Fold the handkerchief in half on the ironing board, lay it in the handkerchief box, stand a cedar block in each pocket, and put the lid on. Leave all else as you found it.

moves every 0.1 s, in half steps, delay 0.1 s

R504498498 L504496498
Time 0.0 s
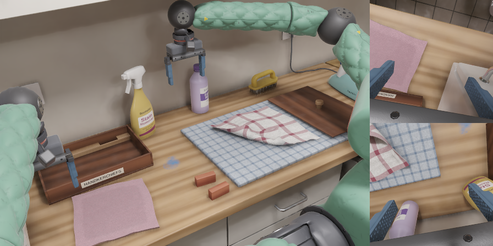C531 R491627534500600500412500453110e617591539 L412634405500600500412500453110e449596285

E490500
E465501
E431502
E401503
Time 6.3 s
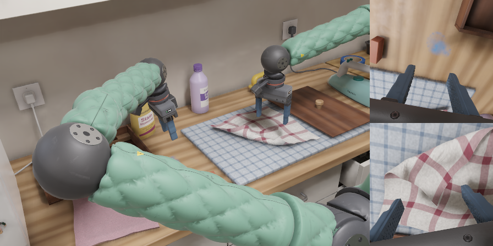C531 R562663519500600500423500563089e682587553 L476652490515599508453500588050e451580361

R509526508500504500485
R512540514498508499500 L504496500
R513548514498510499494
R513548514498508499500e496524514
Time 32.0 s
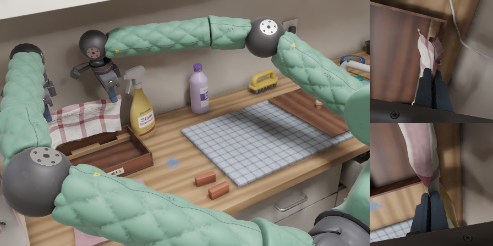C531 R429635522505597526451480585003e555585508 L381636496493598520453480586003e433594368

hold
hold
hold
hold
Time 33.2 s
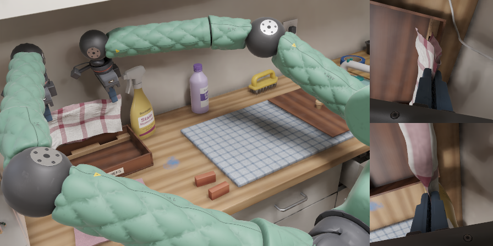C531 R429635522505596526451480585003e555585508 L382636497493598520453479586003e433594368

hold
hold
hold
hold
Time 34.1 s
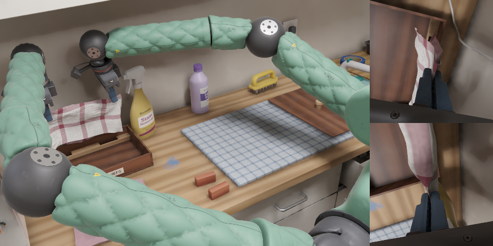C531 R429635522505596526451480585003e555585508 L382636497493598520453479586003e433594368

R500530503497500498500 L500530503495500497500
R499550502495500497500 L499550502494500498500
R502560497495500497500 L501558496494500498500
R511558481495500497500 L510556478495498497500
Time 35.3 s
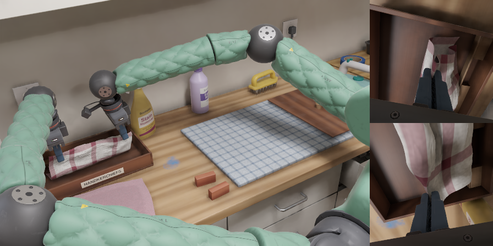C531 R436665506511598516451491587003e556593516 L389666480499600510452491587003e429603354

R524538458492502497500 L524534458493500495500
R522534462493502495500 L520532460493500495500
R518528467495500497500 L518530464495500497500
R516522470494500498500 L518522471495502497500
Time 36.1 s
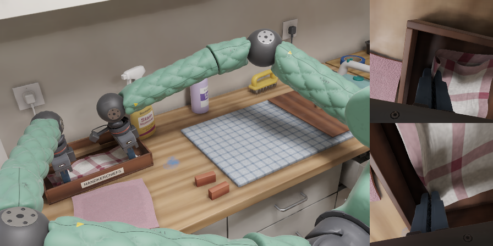C531 R443679492515599508453500588003e556597519 L396679466503600502452500588003e429605344

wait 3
R503496500
R501496498
hold
hold
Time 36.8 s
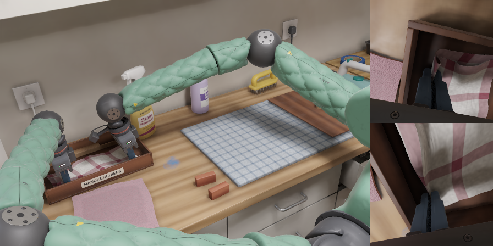C531 R443679492515598508452500588003e556597519 L396679466503600502452500588003e429605344

hold
R504494501500500500519 L503494500500500500519
hold
R503494500 L503492500
R503490500 L503490500
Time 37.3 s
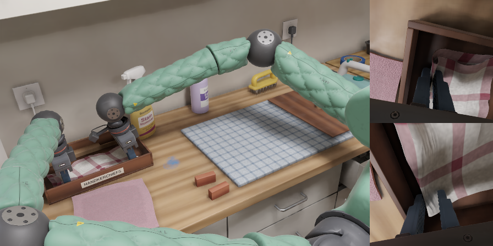C531 R443678492516598508452500588022e556597519 L396679466503600502452500588017e429605344

R503476500 L503478500
R506458499502498501503 L504462498
R512432494502494501500e499480484 L507438497500496500500
R525414486501488498508e509468484 L516420494500488500509
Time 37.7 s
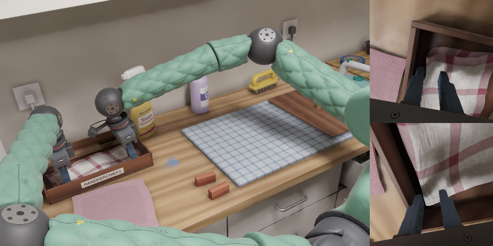C531 R444670492515598509451500587025e558593518 L396671466503600502451500587022e430602343

R556426466503468495500e521464495 L535426485501472498500
R584452449505450493509e533466508 L552442478501454498515
R599476442506442492500e539470515 L561466472502446497500
R601488439507438493508e537474513 L565484472502442497507
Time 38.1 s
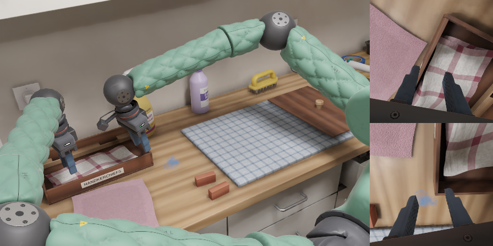C531 R459659482515597517425499566042e568581519 L406659462503600504427500569037e433597336

R599496438509436494500e535478512 L567494471502442497500
R603496435509436494508e535480512 L574494471504442498507
R602494437509438494500e534480511 L579490470504442498500
R603494435509436497508e535480510 L589488467504442498509
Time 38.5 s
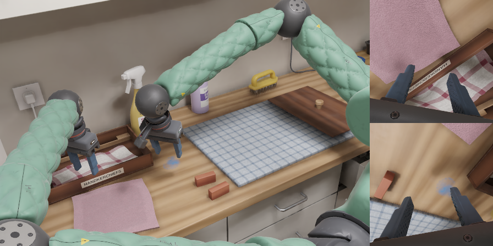C531 R478658470508595529405499531058e575576521 L418658456502600508407499537051e436597328

R602494434509436497500e533484508 L597486465506444499500
R600494433508436499508e532486510 L604486463506444499510
R597494434509438501500e530486509 L606482464506450499500
R593498436509440501505e526490508 L606482467506456499506
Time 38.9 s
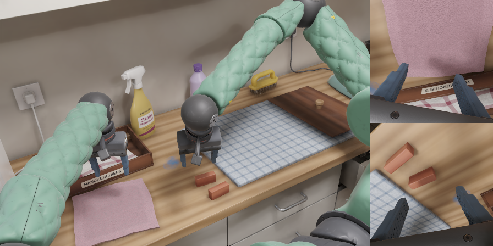C531 R499657456493593536401499483074e585570523 L439656448498599512400499496070e440596317

R576516450507448500500e514504512 L597486470506464499500
R555534470506460502500 L583486475506472499503
R527540489502478501500 L560488483503482499500
R505536503 L538492490503488499500
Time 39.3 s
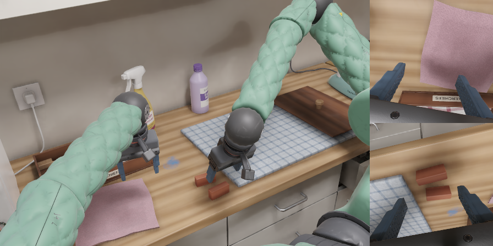C531 R514663447478590537414500449079e590569526 L460653442494599516405500470079e445593309

R498520506 L521494495
hold
R504496498
hold
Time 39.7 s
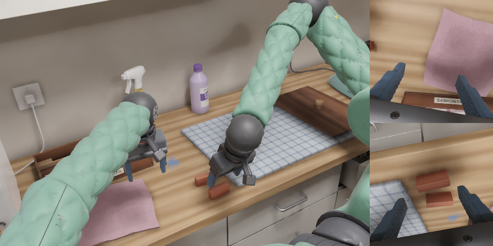C531 R513666448478591536414500449079e589571527 L462653441494598517405500467079e445593308

R503500500
R498512503 L502498501
R494526505
R492536509
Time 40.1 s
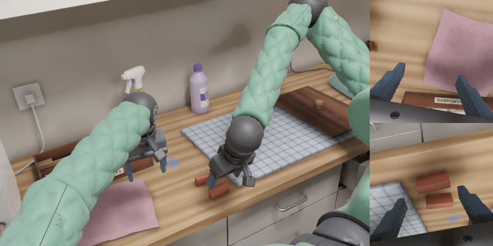C531 R513668448478591536414500449079e588572527 L462653441495598517405500467079e445593308

R492540509e474522502
R494532508
R498522506
R502512504
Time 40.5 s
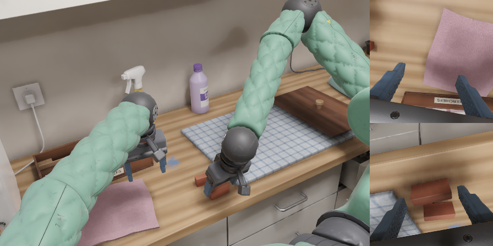C531 R510676450479591536414500449079e584576528 L462653441495598517405500467079e445593308

hold
hold
R503496499500500500460
R503496500500500500460
R502496501502500501460
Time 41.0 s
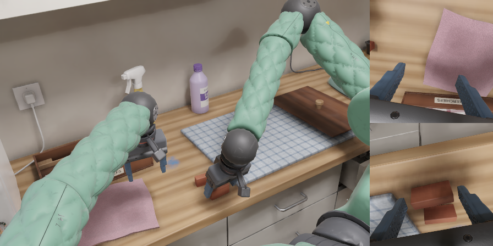C531 R511677450479591536414500449079e584576528 L462653441495598517405500467079e445593308

R502498501502500501460
R501498498500500500490
R503498500500500500490
R503498500500500500490
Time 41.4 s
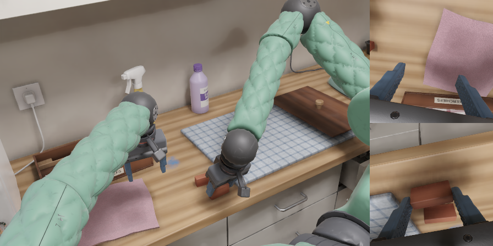C531 R510677450478591537414500449062e583576528 L462653441495598517405500467079e445593308

hold
hold
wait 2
R504482498
R504462498
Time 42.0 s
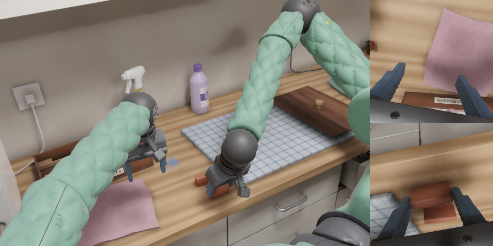C531 R510676450479591537414500449062e584575528 L462653441495598517405500467079e445593308

R500438503
R493422514e534480504
R474428541500502500500e536490515
R455450568e528510527
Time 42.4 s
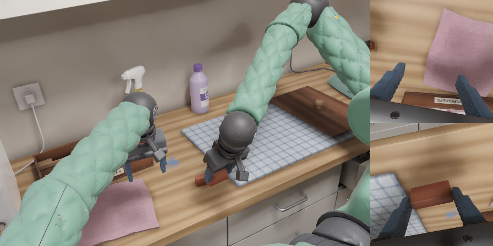C531 R508662454479591537414500449062e592571529 L462653441494598517405500467079e445592308

R441474588500502500500e516526533
R435488596e509534533 Le494508505
R433492597502502501500e502536528
R433492592e496534524
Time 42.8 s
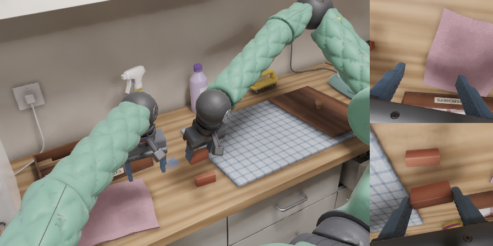C531 R495659472480591536413501450062e595575534 L462653442495598517405500467079e445593308

R427492591500502503500e486534520
R422494584e475532512
R413494573502502501500
R403494562 L506498499
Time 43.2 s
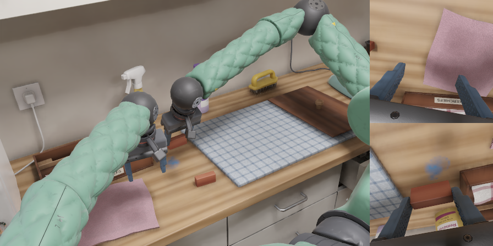C531 R476657493480591537412500452062e592583538 L462653441494598517405500467079e445593308

R396492547 L517500500
R390492536 L537502503
R388490524e414530459 L563504515500498500500
R387492519e408532453 L585506528
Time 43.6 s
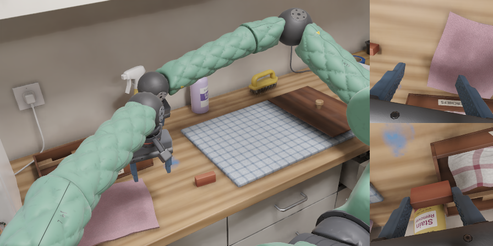C531 R452657502481591537412501452062e577589533 L469654443494598517406500467079e446589311

R385490522e406540449 L600506542500498500500
R389492530e411546450 L604504553
R401492551e422548458 L606502561
R413492569 L605504563
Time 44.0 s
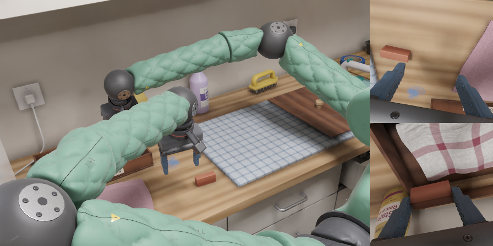C531 R428656510481591537412501452062e561596524 L490656453494598516406500466079e451572330

R437506573 L580522553e513456604
R455520564 L553540539e485500585
R471528541 L525542520e464534558
R486528517 L507534507e469536534
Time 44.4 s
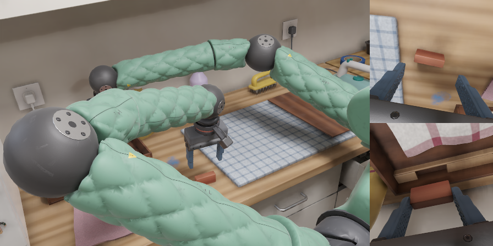C531 R417660524480591537412500452062e554604521 L502663462494599516406500466079e451567348

R497514500 L502516501e481522516
Le489512512
hold
R504496501 L504498501
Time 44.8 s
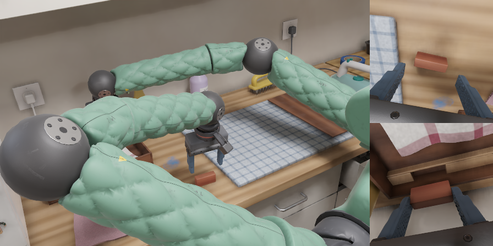C531 R417662524480591537412500452062e554605522 L502665462494598517406500466079e449569349

L502500501500498500500
hold
R501498498
R501496498
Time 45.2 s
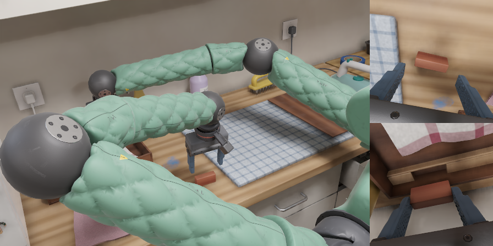C531 R416662525480591537412500452062e553605522 L502666463494598517406500465079e449569349

hold
hold
hold
R504510498 L502508501
R504524498500502500500 L500520503
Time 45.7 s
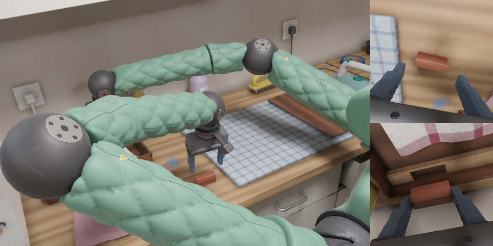C531 R416662524480591537412500452062e553605522 L502666463494598517406500465079e449569349

R504536498 L501528506
R503538499 L501530506500502500500
R504534501 L502530504e483522525
R503526500 L502528504e472536522
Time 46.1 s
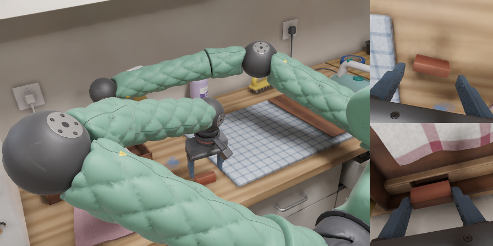C531 R416671524481591538412501453062e552609523 L502673464495598516406500466079e448571354

R504520498 L502522504e469542520
R504518498 L500516503e471540517
R503508500 L502506501e480526511
Le490514508
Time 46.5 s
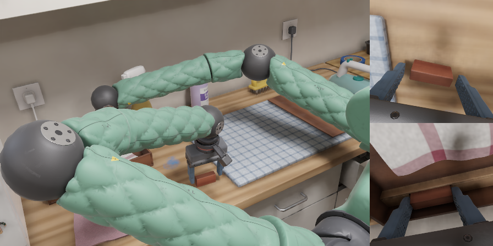C531 R416675524480591538412500453062e552611523 L501677464494598516406500466079e444576356

hold
L503498500500500500460
L503498500500500500460
L503498500500500500460
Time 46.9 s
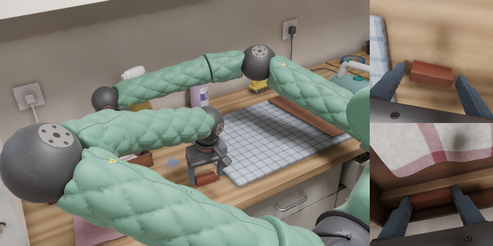C531 R416675524480591538412500453062e552611523 L501678464495598516406500466062e443576356

L503496500500500500460
L503496500499500502490
L502498501499500502490
L502498501500500500490
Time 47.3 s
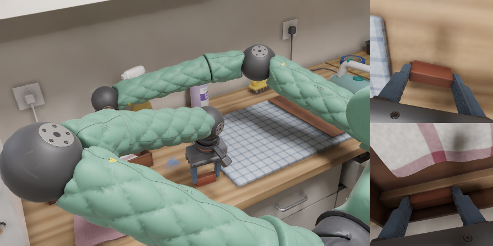C531 R416675524480591538412500453062e552611523 L501678464494599516406500466062e444576357

hold
hold
hold
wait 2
R503498500500500500514 L504480501
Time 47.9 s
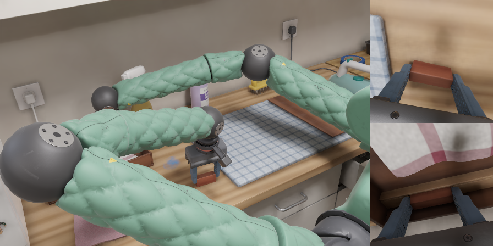C531 R416675524480591538412500453062e552611523 L501678464494599516406500466062e443576356

R503494500 L503460500
R505478496 L496434495e502502470
R507456493 L486418493e499506456
R510428485500502500500 L459420486e493518439
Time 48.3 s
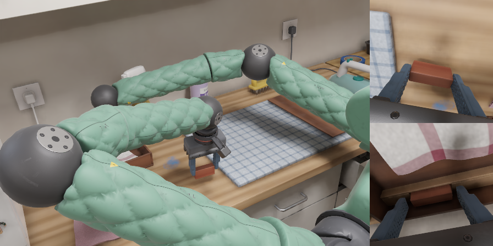C531 R417672523480591538412500453076e553609523 L499665464494599516406500466062e445575349

R514412476499508502495 L427430479e485534426
R525440457500528500500 L405450473e478550424
R543480442500548500492 L392466473502498501500e478556431
R577504449498558499500 L383472479e481556440
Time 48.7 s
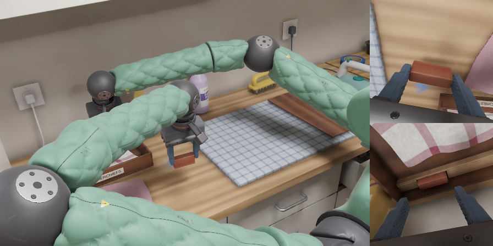C531 R422660514488591540404500471068e553600518 L480654458495598517406501466062e442584331

R610504472497558500500 L383474487e484550457
R633506495496552499500 L387476497498498503500e485540475
R641502508496544499496 L385478505499496504500e486532488
R635502516496536499500 L385482515501496503500e486524503
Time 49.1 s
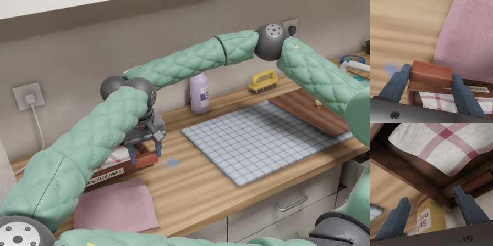C531 R448662512503591540400499509064e566593527 L454649457494598517407501464062e439592323

R631498518493532500500e578482552 L383488521e485516519
R629500524493530500500 L385492532501496503500e485508536
R630498530496528499500 L388496542501494503500e486500551
R634498532496524499500 L392500554499494502500e485496567
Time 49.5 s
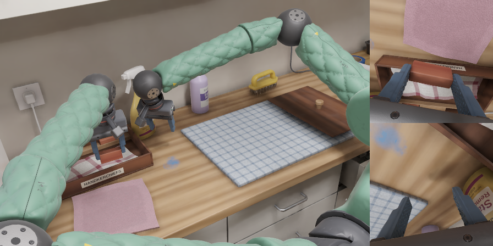C531 R475662516511593536405499531064e587587538 L429648463494598517408501462062e437594328

R634496535494522501497 L396502562499494502500
R630496534494522501500 L405504570500494503500
R627498535494522501500e601504541 L409508575500494503500
R629496536494520501500e609504537 L410512581500494503500
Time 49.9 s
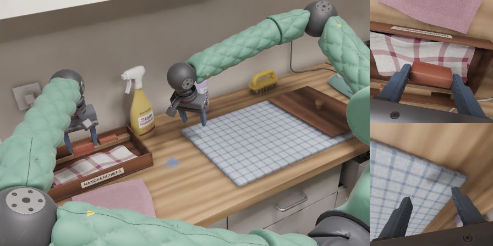C531 R502662523515594531411499546061e611585548 L407649477493599516409501458062e435592344

R629496536494520501500e613510534 L413514586500494503500
R627496535496520502500e613516530 L418514587502494501500
R629494536496520502500e618518526 L419518588502494501500
R629496536496520502500e622524521 L433530575500496503500
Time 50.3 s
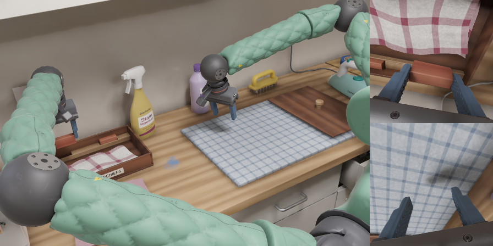C531 R529662531517595525419499558061e639586554 L387653495493599515411501454062e433593366

R629496536496520502497e622528517 L449540559500496503500
R628496533496520502500e624534511 L472540537
R625496534496520502500e623538505 L492530519
R630498534496520502500e629548500 L500518507
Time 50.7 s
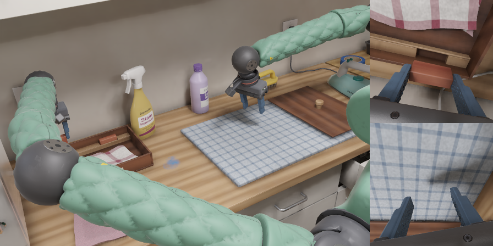C531 R556662539519596520429499570058e669593556 L379662504492599515412500452062e432598377

R629496536496520502500e628552494
R626496536496520502500e623558488
R627496537496520502500e626564480
R623498534499518502500e616570476 L503498499
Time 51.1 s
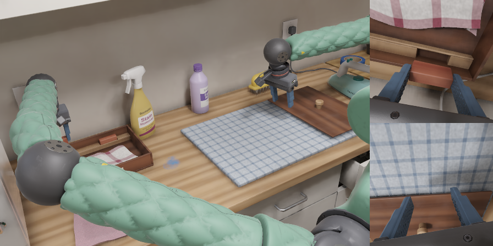C531 R584661546519597514440500580058e699605552 L380662504492598515412500452062e432598378

R623496534499518502500e615578471
R615496531499518502500e602578469
R602496529499516502500e584574471
R573496521499512502500e555552477
